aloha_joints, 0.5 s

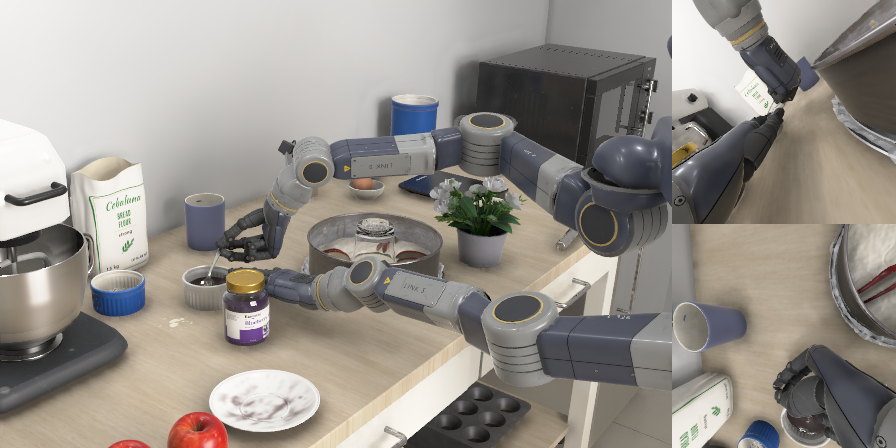R joints 61 96 -98 61 -96 55 -7, 663 -520 68, 93 -2 -38, -36 -32 -87, 0, tips 14 40 124, 23 51 125, 4 52 125, -10 43 56, -22 42 51. L joints -48 77 -76 10 26 -22 51, 581 -392 -16, 39 -29 -88, -65 59 -48, 29, tips 55 -104 74, 26 -141 100, 4 -153 102, -18 -145 97, -40 -123 85. Torso joints 510. Camera 640 869 660, -12 -92 -37, -99 12 2
[-0.830, 1.351, -1.332, 0.175, 0.457, -0.381, 0.891, 0.30, 0.055, -0.104, 0.074, 0.026, -0.141, 0.100, 0.004, -0.153, 0.102, -0.018, -0.145, 0.097, -0.040, -0.123, 0.085, 1.058, 1.676, -1.702, 1.058, -1.670, 0.956, -0.116, 0.00, 0.014, 0.040, 0.124, 0.023, 0.051, 0.125, 0.004, 0.052, 0.125, -0.010, 0.043, 0.056, -0.022, 0.042, 0.051, 0.510]

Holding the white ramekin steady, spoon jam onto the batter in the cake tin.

[-0.833, 1.351, -1.317, 0.167, 0.489, -0.388, 0.848, 0.27, 0.056, -0.104, 0.074, 0.026, -0.143, 0.097, 0.005, -0.147, 0.109, -0.018, -0.143, 0.099, -0.040, -0.123, 0.084, 0.957, 1.601, -1.465, 0.611, -1.330, 1.133, -0.828, 0.00, 0.018, 0.061, 0.115, 0.020, 0.038, 0.119, 0.005, 0.041, 0.119, -0.010, 0.043, 0.056, -0.022, 0.042, 0.051, 0.509]
